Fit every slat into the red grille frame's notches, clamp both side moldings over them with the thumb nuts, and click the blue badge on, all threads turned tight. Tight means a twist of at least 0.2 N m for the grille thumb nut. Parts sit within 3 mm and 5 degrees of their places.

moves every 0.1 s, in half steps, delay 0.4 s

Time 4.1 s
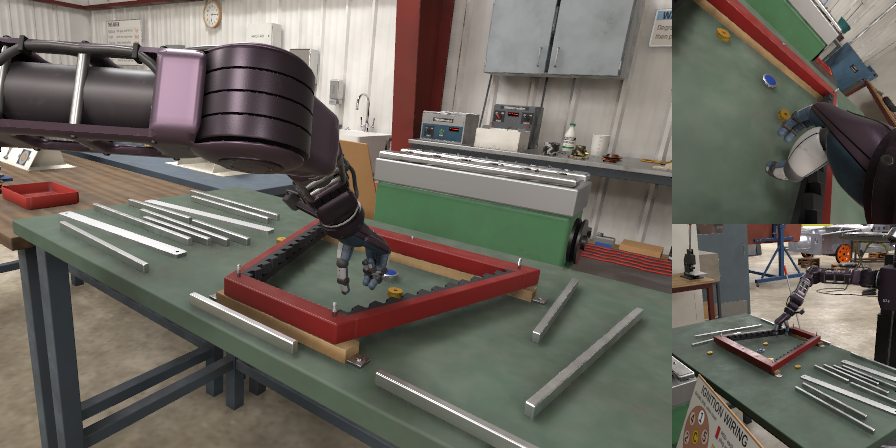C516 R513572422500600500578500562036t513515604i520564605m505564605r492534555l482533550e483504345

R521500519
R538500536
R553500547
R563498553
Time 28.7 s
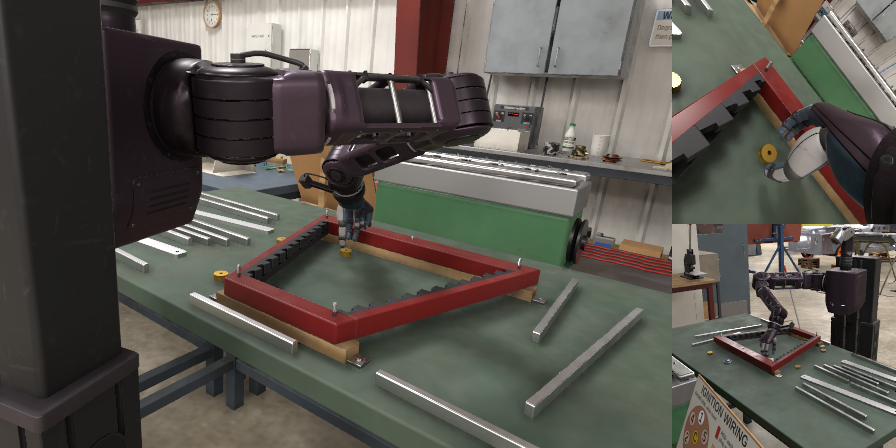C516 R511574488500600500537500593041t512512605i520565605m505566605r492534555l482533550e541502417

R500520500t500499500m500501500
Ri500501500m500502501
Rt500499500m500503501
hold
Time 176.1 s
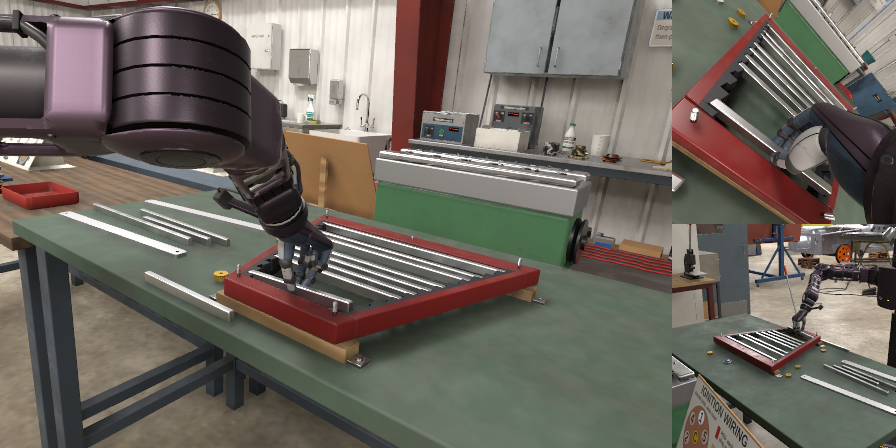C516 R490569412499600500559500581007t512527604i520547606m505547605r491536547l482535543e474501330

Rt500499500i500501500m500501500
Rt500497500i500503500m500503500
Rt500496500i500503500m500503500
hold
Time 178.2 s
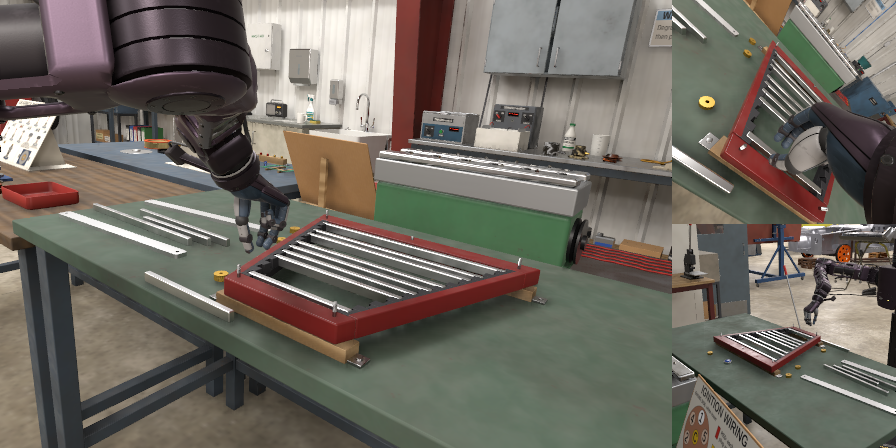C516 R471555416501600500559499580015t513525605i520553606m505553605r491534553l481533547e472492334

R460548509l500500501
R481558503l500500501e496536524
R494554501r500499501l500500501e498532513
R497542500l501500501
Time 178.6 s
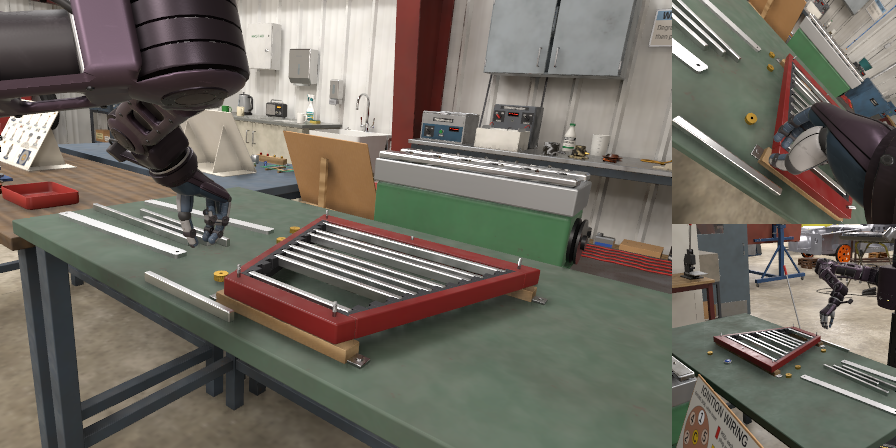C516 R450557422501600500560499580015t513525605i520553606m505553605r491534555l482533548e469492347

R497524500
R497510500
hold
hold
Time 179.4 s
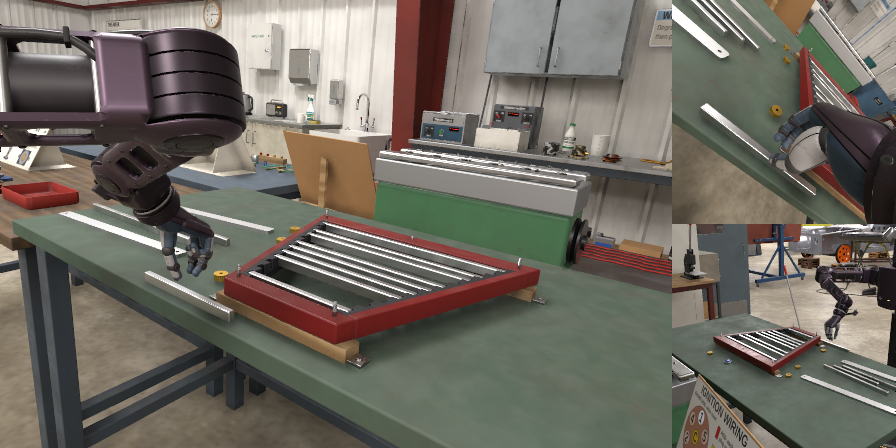C516 R445571423500600500560499580015t513525605i520553606m505553605r491533556l482533550e468501353

R497524500
R497526500
R497526500
R497516500
hold
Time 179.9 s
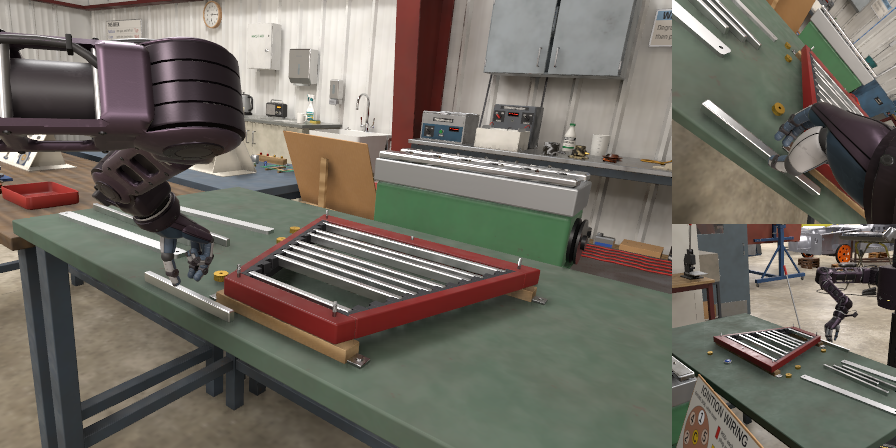C516 R445574423500600500560499580021t513522605i520556606m505557605r491533556l482533550e468504353

hold
Rt500507500i500494500m500495500
hold
Rt500507500i500493500m500495500
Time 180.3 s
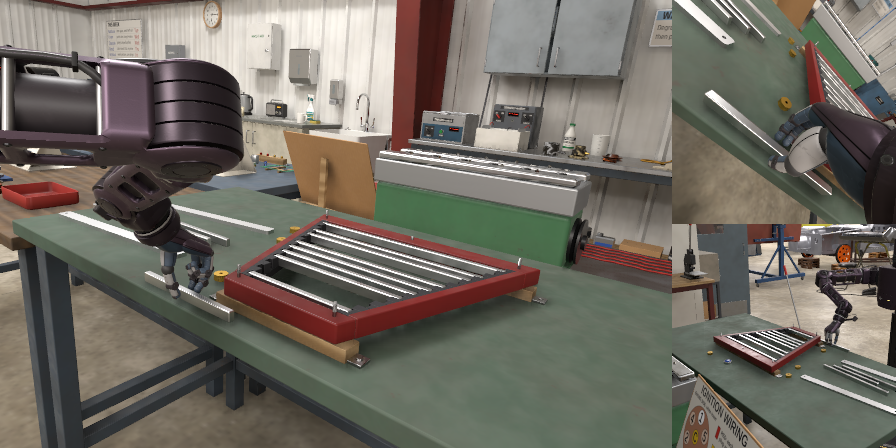C516 R445578423500600500560499580022t513522605i520556606m505557605r491533556l482533550e468507353

Rt500506500i500493500m500495500
Rt500501500i500496500m500495500
Rt500501499i499499499m500495500
Rt500507498i499495498m500498499
Rt501514496i498493498m500497498r500501498l500500499
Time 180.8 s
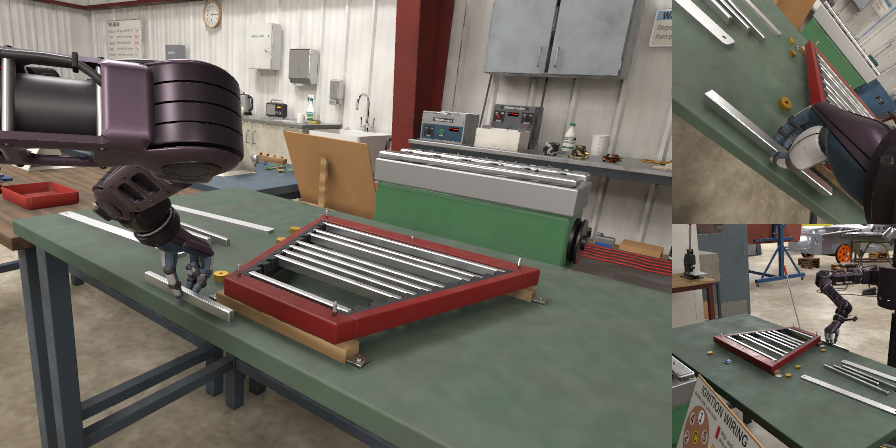C516 R445578423500600500560499580011t513528605i520551606m505552605r491533556l482533550e468507353

Rt502520494i498490497m499495497r500500497l500500498
Rt502520493m499494497
Rt502518493i498489496r500500498l501500498
Rr500500498l501501498
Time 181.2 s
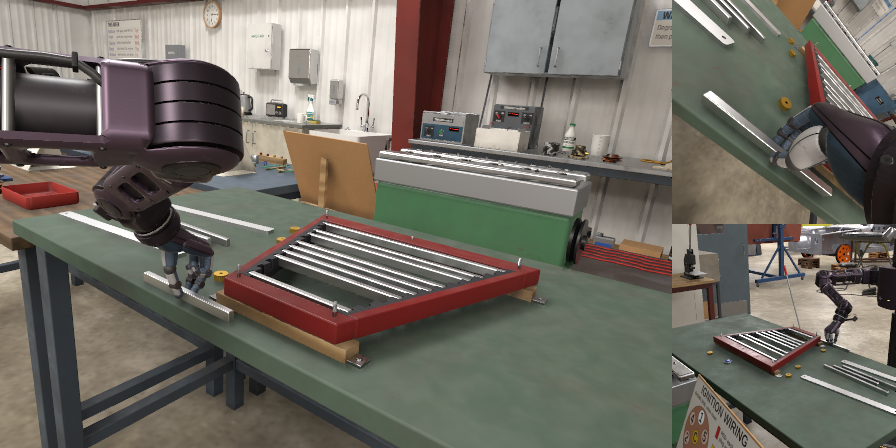C516 R445578423500600500560499580009t512527605i520549606m505549606r491533556l482533550e468507353

R498494499m500493496r500500498
R498478499
R497458500r500500498l500500498
R499430502e500446493
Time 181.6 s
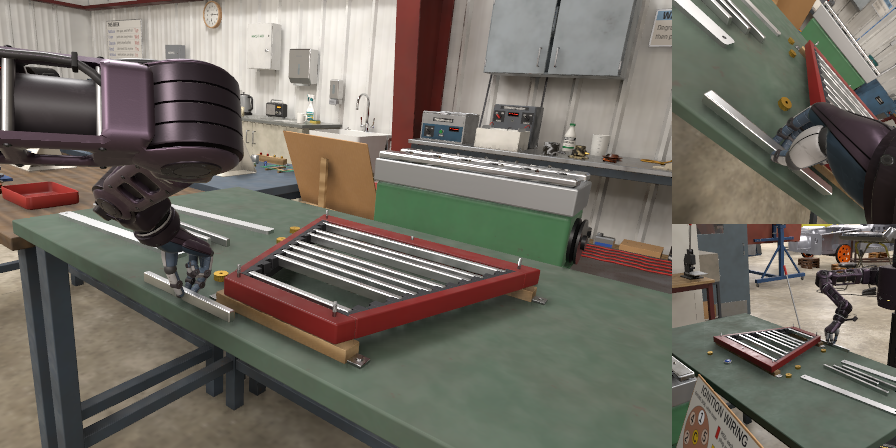C516 R445578423500600500560499580007t512530605i521549606m505549605r492534553l482533547e468507353

R507408500e500430486
R535408495r500501498l500500498e506430463
R566422493500502500500
R597454490
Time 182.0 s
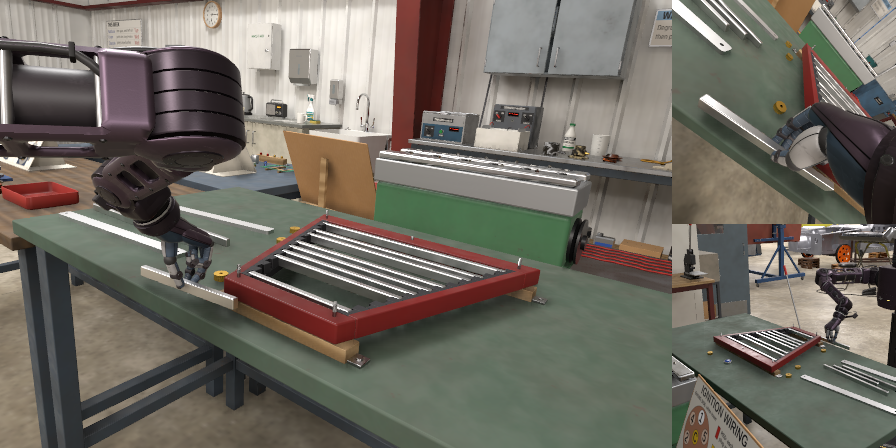C516 R445573423500600500560499580007t512530605i521548606m505550605r492533551l482534545e468505353

R610478489
R616494488r500501499l500501500
R616498488
R613500488e506506470
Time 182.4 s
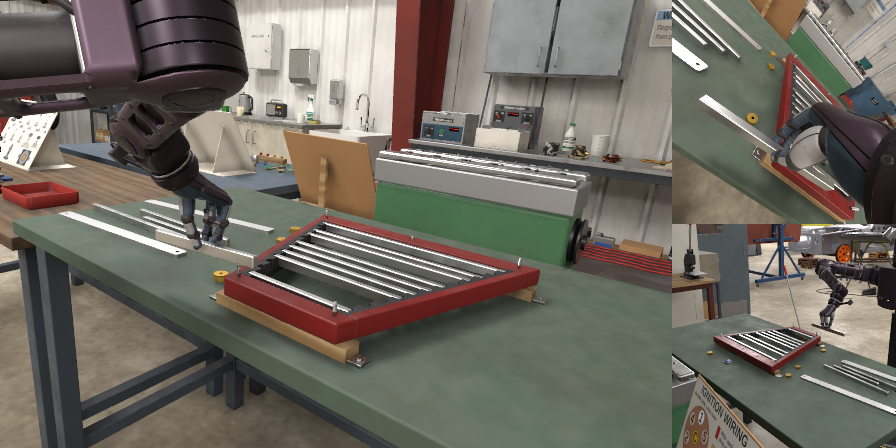C516 R454556422500600501560499580007t512530605i521548606m505550605r492534549l482534543e469492346

R609502491e504508483
R591510492r499501499e503514492
R566522493e504524498
R537532496e502522504
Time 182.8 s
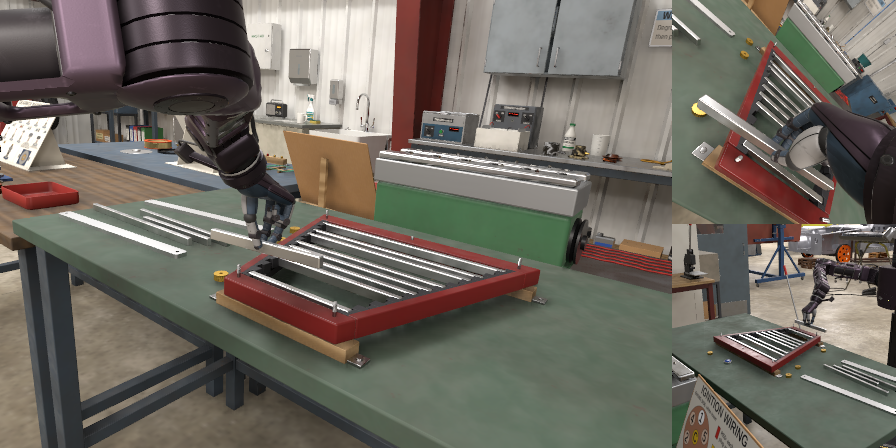C516 R478555419500600500560500580007t512530605i521548606m505550605r492535548l482535543e472493336

R510534500
R497524500
hold
hold
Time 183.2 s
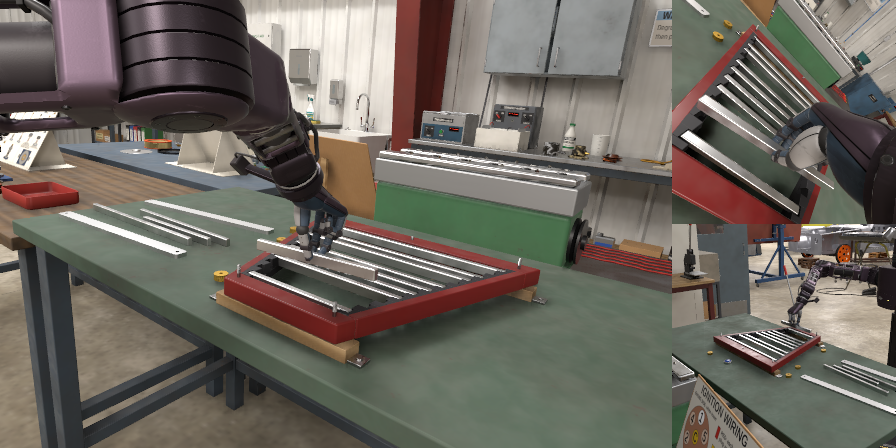C516 R496558418500600501560500580007t512530605i521548606m505550605r491536547l482535543e472496334

hold
R496500499502508501500
R496504499502516504500
R496508499
R496512499500504500500
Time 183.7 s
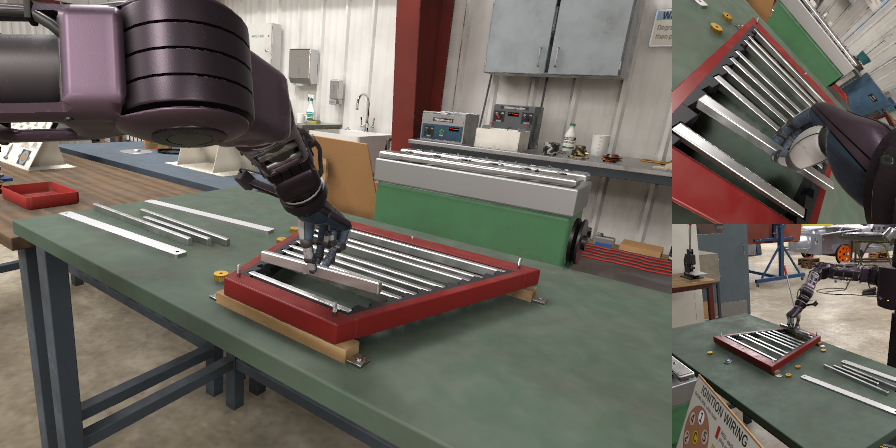C516 R497562418500600501560499580007t512530605i521548606m505550605r491536547l482535543e473498335

R496514499
R496514499
R495508497t504517494
R492504494
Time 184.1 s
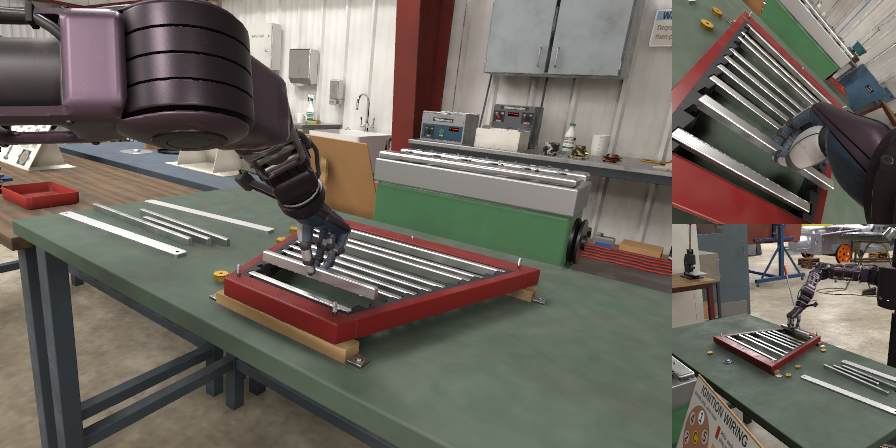C516 R496564417498600502566500575007t512530605i521548606m505550605r491536547l482535543e473499335

R490500493
R490498493
R490496498
R487498501
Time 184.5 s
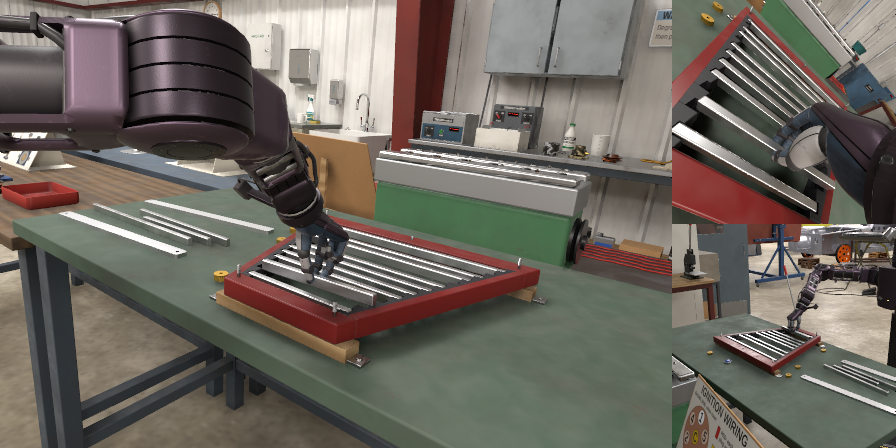C516 R496567417499600501566500575007t512530605i521548606m505550605r491536547l482535543e473501335

R487500505
R488500506
R494502505
R498504506
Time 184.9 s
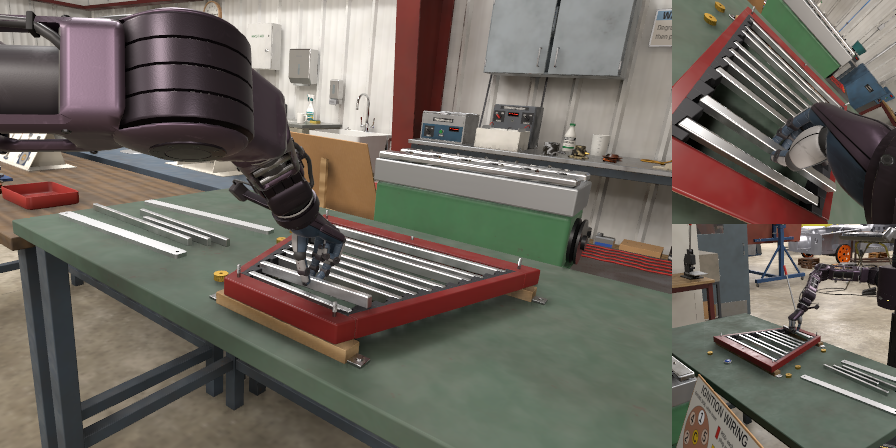C516 R495567416499600501566500575007t513529605i521548606m505550605r491536547l482535543e473501334

R500504507
R500504507
R500504507
R499504504
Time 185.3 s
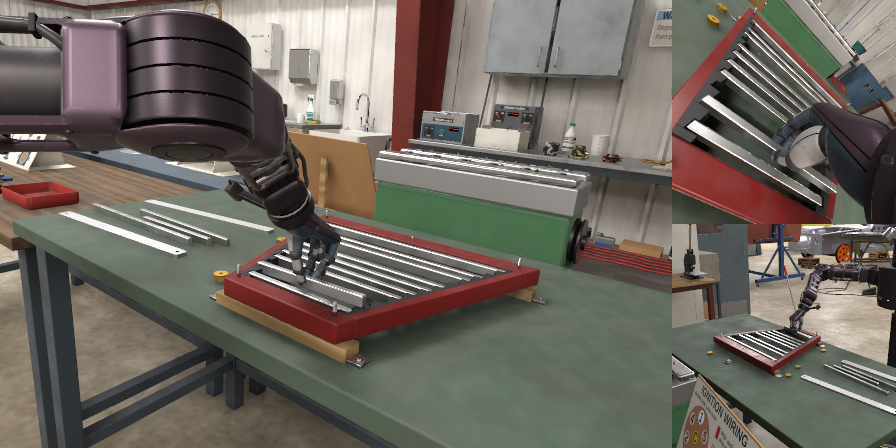C516 R493567417499600501566500575007t513529605i521548606m505549605r491536547l482535543e473501335

R497508500
R496510495
hold
R497502498
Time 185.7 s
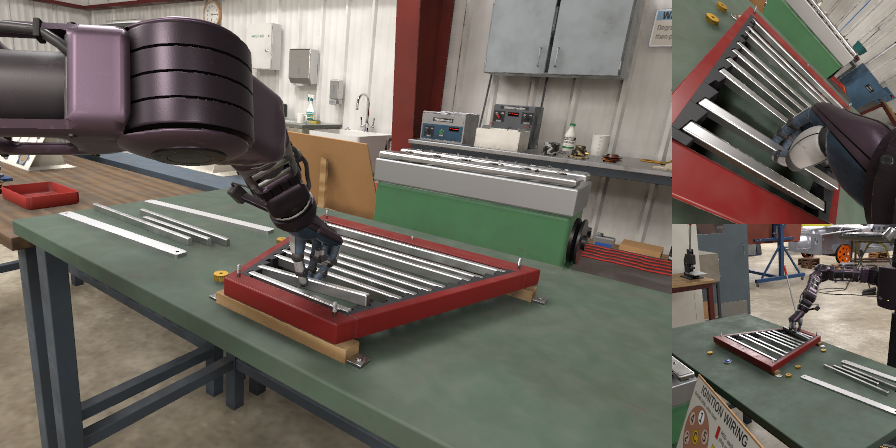C516 R494568418499600501566500575007t512529605i521548606m505550605r491536547l482535543e473502336

hold
hold
Rt503513496i498492497m500495498
Rt501505499i499497499m500498499
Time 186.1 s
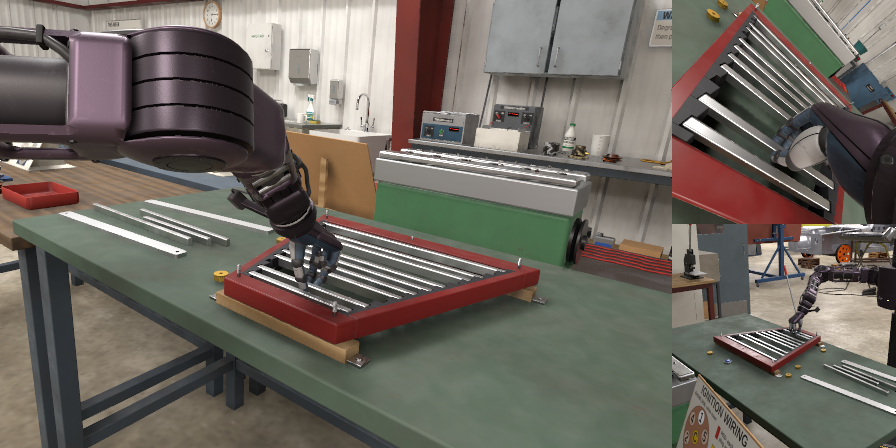C516 R494570417499600501566500575007t512529605i521548606m505550605r491536547l482535543e473503336

Rt500499500i500501500m500501500
Rt500497500i500503500m500503500
Rt500495500i500504500m500504500
hold
Ri500503500m500501500
Ri500503500m500499500r500500501l500500501
hold
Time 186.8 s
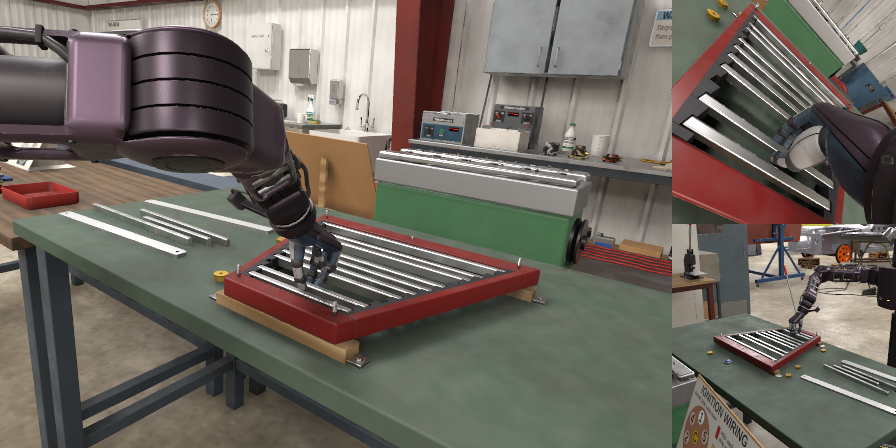C516 R494570417499600501566500575011t512527605i521551606m505552605r491536547l482535543e473503336

R497496500t500499500
R497492500m500499500r500499501
R497482500
R497468500t501500500i500499500r500500501l501499502e500478497
